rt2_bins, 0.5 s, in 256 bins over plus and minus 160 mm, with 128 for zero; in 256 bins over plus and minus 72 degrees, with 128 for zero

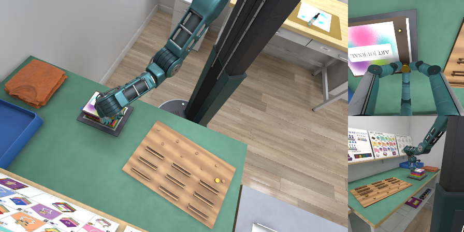R 525 181 98, 1 0 -100, -31 95 0, 16, tips 0 -19 152, 14 8 151, -12 7 151. Base. Camera 450 560 863, -25 -39 -89, -96 25 15

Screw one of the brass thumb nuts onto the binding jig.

0 128 127 129 128 127 98 252 128 128 127 128 127 127 130 126 126 128 128 128
